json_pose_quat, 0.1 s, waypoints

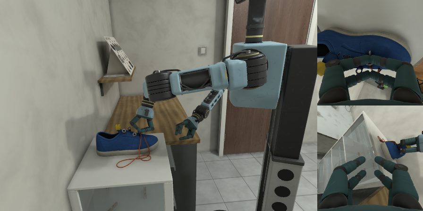R 356 -16 9, 36 88 -31, 63 2 78, 19, tips 19 -18 131, 19 18 131, -19 18 131, -19 -18 131. L 516 144 74, 15 45 -88, -82 -45 -36, 0, tips 19 6 109, 19 -6 109, -19 -6 109, -19 6 109. Base. Camera 112 880 500, 36 -88 -33, -93 -36 -5
{"right": {"position": [0.356, -0.016, 0.009], "rotation": [0.064, -0.387, -0.711, -0.583], "gripper": 0.019, "thumb": [0.019, -0.018, 0.131], "index": [0.019, 0.018, 0.131], "middle": [-0.019, 0.018, 0.131], "ring": [-0.019, -0.018, 0.131]}, "left": {"position": [0.516, 0.144, 0.074], "rotation": [0.238, -0.849, 0.470, 0.046], "gripper": 0.000, "thumb": [0.019, 0.006, 0.109], "index": [0.019, -0.006, 0.109], "middle": [-0.019, -0.006, 0.109], "ring": [-0.019, 0.006, 0.109]}, "base": [0.000, 0.000, 0.000]}

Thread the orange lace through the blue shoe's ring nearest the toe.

{"right": {"position": [0.355, -0.015, 0.009], "rotation": [0.064, -0.388, -0.714, -0.579], "thumb": [0.019, -0.017, 0.131], "index": [0.019, 0.017, 0.132], "middle": [-0.019, 0.017, 0.132], "ring": [-0.019, -0.017, 0.132]}, "left": {"thumb": [0.019, -0.002, 0.103], "index": [0.019, 0.005, 0.100], "middle": [-0.019, 0.004, 0.100], "ring": [-0.019, -0.004, 0.100]}}
